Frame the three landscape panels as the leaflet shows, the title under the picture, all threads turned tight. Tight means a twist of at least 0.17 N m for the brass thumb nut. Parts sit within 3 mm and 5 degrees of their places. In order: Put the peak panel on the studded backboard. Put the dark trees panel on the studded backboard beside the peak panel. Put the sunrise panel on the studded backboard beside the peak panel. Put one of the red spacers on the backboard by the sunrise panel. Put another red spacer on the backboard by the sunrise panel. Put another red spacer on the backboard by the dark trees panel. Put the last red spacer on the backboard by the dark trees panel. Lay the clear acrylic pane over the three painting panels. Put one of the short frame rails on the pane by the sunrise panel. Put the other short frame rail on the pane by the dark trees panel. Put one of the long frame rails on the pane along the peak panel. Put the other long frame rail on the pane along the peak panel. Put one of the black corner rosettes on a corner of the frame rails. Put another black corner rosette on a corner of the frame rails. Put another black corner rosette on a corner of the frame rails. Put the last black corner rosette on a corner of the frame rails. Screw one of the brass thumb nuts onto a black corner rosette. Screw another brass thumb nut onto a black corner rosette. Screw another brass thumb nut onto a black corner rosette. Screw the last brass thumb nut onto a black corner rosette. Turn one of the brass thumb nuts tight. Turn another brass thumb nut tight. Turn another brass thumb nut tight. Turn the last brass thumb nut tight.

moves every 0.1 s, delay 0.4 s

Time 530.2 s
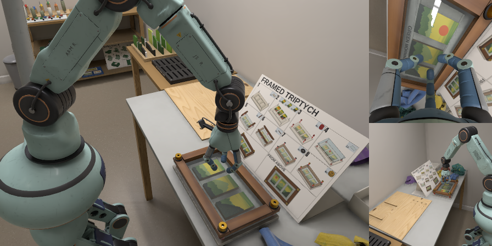C536 R528643389501600501593499536034t500475647i522513647m478512647e468519400

R497501459499446500500
R497501458499446500500
R496502458499446500500
R496503461500450499500
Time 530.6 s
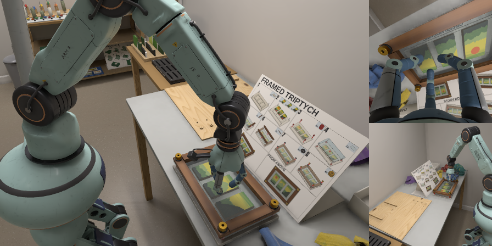C536 R527643371500600501536499593034t500475647i522513647m478512647e468520392

R497503469500463500500
R498503480499480500500
R499503490499491500500
R500502496
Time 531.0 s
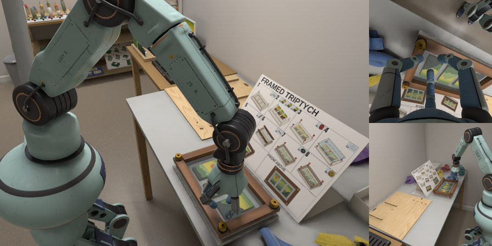C536 R525643352500600501458500591034t500475647i522513647m478512647e468522383

R500500499
hold
hold
hold
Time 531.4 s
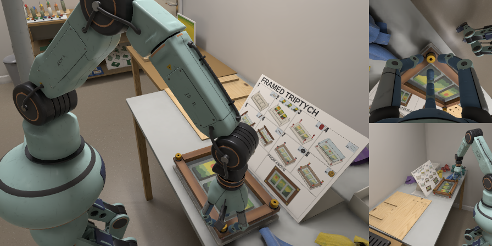C536 R524645345500600500434500575034t500475647i522513647m478512647e469524378

R500506500t500503499i496498499m504498499
R500512501t500506498i492495497m508496497
R500512501t500502499i497498499m503499499
R500509500t500499501i502501501m498501501
R500505500
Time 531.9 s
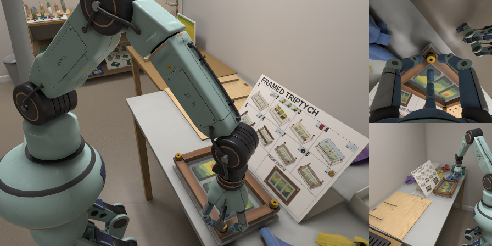C536 R524645345500600500435500576034t500475647i521513647m478512647e469524378

R501502500
hold
hold
hold
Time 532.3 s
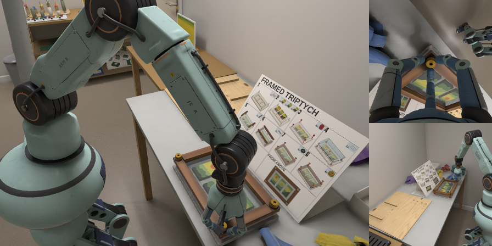C536 R524650345500600500435500576028t500477646i518511646m482511646e471527377

R499500500500500499500t500505500i495497500m505498500
hold
R500500500t500505500i495497500m505497500
Rt500505500i495497500m505497500
Rt500505500i499499500m505497500
R500500500500504500500t500505500i499499499m500500499
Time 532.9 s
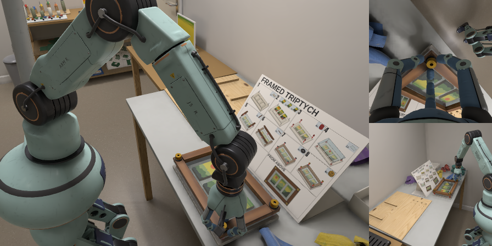C536 R524650345501600500435500576029t500478647i519511647m481511647e471527377

R500501499500521500500t500503498i493496497m506496497
R499501499500538500500t500510495i484491492m514491492
R499500500500547500500t500513492i479489488m519488488
R499500500500548500500t500515492i478488487m521488487
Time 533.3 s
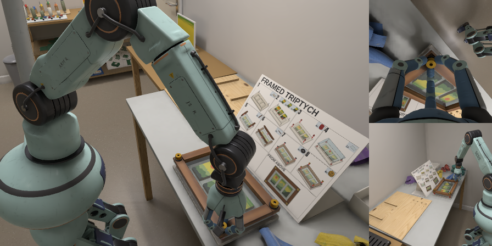C536 R524650345501600500435500576019t500484647i516509648m485509648e471527377

R499500500500549500500t500517491i476487485m523488486
R499500500500550500500t500518490i474486483m524487484
R499500500501549500500
R499500500501548500500i473487483
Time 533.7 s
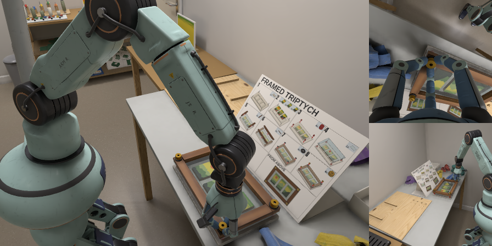C536 R524650345501600500478500598016t500485646i515508647m486508647e471527377

R499500501500549500500
R499500501500547500500
R499501501500538500500
R499501501500527500500
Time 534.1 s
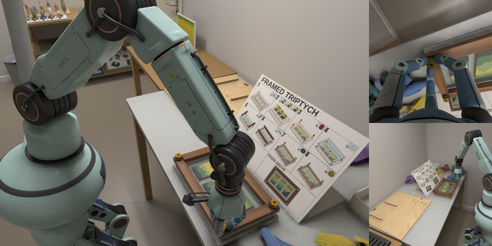C536 R524650345501600500550500587015t500486646i515507647m487507646e471527377

R500501501500521500500
R500501501500520500500
R500501501500520500500
R500501502500520500500
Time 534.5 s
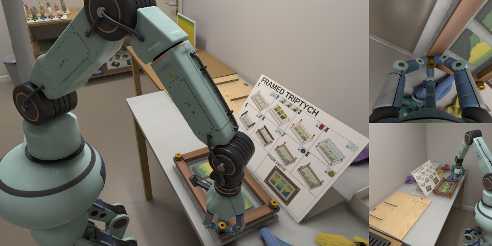C536 R524650345501600500593499537015t500486646i515508647m487507646e471527377

R500501501500512500500
hold
hold
R500501501500506500500
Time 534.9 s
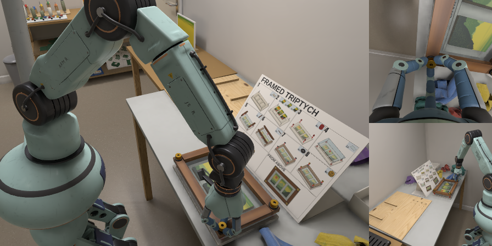C536 R523650345501600500600499505015t500486646i515508647m487507646e471527377

R500501502500513500500
R500501502500516500500i473488483m524488485
R500501501500516500500
R501501501500516500500
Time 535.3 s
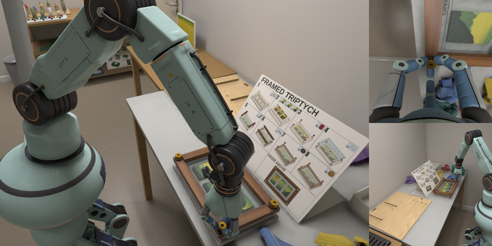C536 R523650345501600500600499495015t500486646i515508647m487507646e471527377

R501501502501515500500
R501501501500509500500
R501501501500503500500
hold
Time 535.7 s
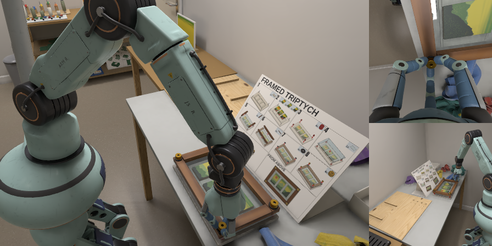C536 R523650345501600500596499473015t500486646i514508647m487508646e471526377

hold
R501501501500506500500
R501501502500512500500
R501501502500515500500
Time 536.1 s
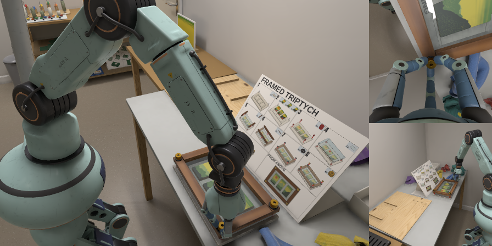C536 R523650345501600500591499459015t500486646i514508647m487508647e471527377

R501501502500515500500
R501501502500515500500
R501501501500514500500i473489483m524486484
R501501501501509500500
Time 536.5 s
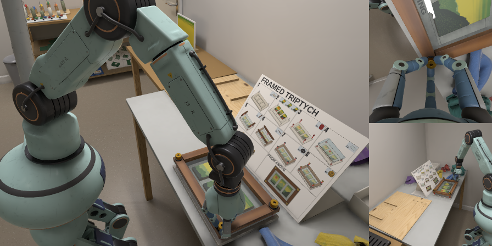C536 R523650345501600500587499451015t500486646i514508647m487508647e471526377

hold
hold
R502501502500506500500
R502501502500511500500i472490483m523485484
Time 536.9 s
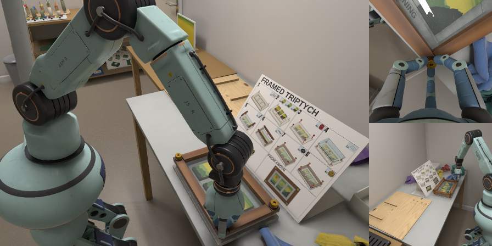C536 R523650345501600499574499433015t500486646i515508647m487509647e471526377

R502501501500513500500
R502501501500514500500
R502500501500514500500
R502501501500513500500
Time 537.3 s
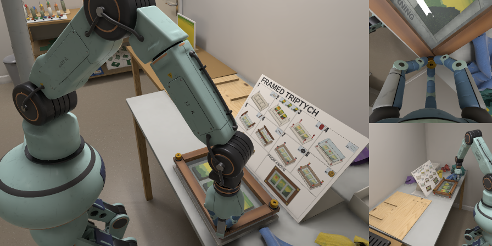C536 R523650345501600500570499428015t500486646i515508647m487509647e471526377

R502501501500508500500
hold
hold
R502501501500506500500
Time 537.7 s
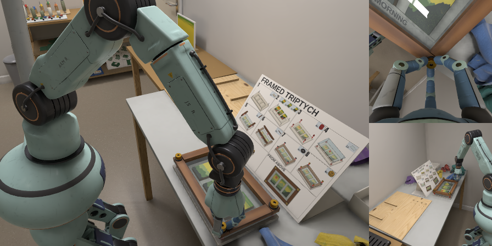C536 R523650345501600500553499415015t500486646i514508647m487508647e471527377

R502501501500513500500
R502501501500516500500
R502501501501516500500
R502501501501516500500i471492483
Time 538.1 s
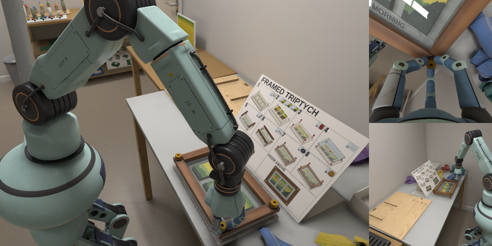C536 R523650345501600500547499412015t500486646i514508647m487508647e471527377

R502501501500516500500
R502501501500510500500
Ri470493483m521481484
hold
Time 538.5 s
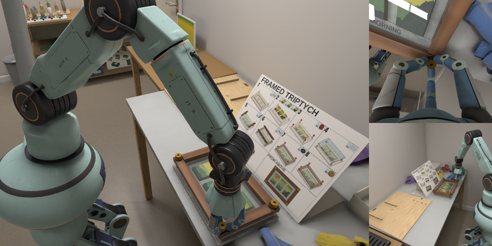C536 R523650345500600500528500404015t500486646i515507647m488510647e471527377

Rt501517490i470494482
hold
Rt501517490i469495482m521480483
hold
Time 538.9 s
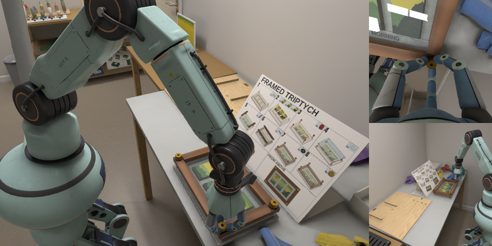C536 R523650345500600500513500401015t500486646i515507647m488511647e471527377

Rt501517490m521479483
hold
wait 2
Rt501517491i469495483m521479483
hold
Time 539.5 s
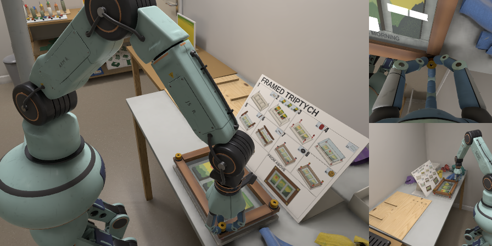C536 R524650345500600500513500401015t500486646i515507647m488511647e471527377

hold
R502501500500505499500
R502501500500509499500
R501501500500510500500
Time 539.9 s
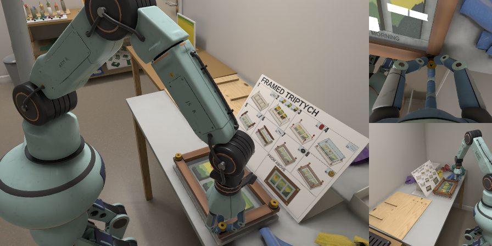C536 R524650345500600500513500401015t500486646i514508647m487510647e471527377

R501501500500510500500
hold
hold
R501501500501501500500
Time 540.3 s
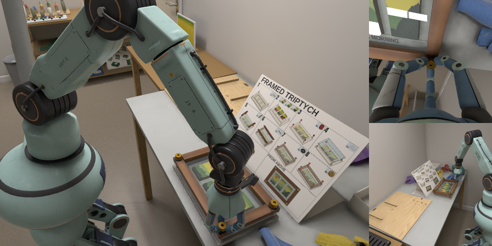C536 R524650345501600500505500400015t500486646i513509647m486508647e471527377

hold
hold
R501501500500507500500
R501501500500514500500t501517491i471492483m523482483
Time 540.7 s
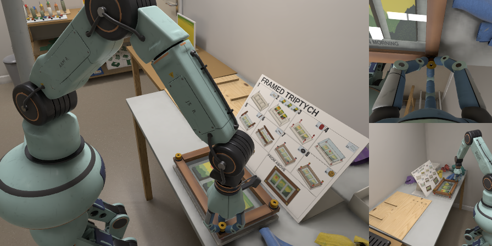C536 R524650345501600500498500400015t500486646i513509647m486508647e471527377

R501501500500517499500
R501501500500516499500
R501501500500510500500
hold
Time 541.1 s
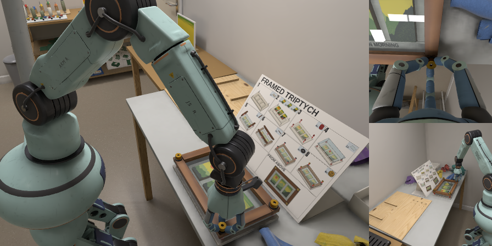C536 R524650345500600500491500400015t500486646i513510647m486507647e471527377

hold
R501501500500507500500
R501501500500514500500
R501501500501517500500
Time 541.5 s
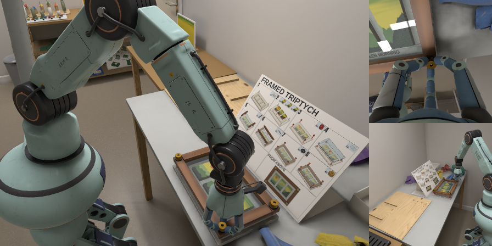C536 R524650346501600500474500404015t500486646i514509647m486508647e471527377

R501501500501516500500
R501501500500510500500t501516491i470495482m522479482
hold
Rt501516491i469497482m522477482
